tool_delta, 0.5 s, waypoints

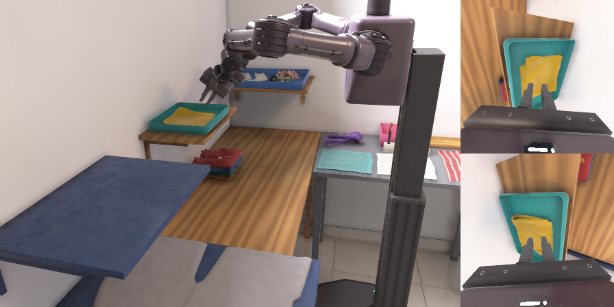R -62 387 1573, -62 79 -3, 77 59 -24, 16. L -106 387 1438, -49 79 37, -77 -59 24, 16. Base. Camera 1624, -1 39 92, 100 3 0

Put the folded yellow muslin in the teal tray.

R499496495500500500500 L498504496 B500500500
